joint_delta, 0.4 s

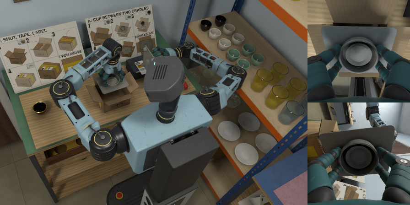R joints 53 71 -63 94 -10 69 88, 462 -189 259, 0 100 -1, 10 1 99, 65, tips 19 -41 131, 19 41 131, -19 40 131, -19 -41 131. L joints 90 17 -83 85 -91 97 -22, 485 21 185, 0 0 -100, 1 -100 0, 66, tips 19 41 131, 19 -41 131, -19 -41 131, -19 41 131. Torso joints 680. Base. Camera -367 389 1278, 47 -37 -80, -47 -87 12

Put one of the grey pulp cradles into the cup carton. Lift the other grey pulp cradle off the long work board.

R494499501497510502492485t500506500i500491500m500492500r500508500 L491502495507492489501485t500495500i500509500m500509500r500492500 B500500500
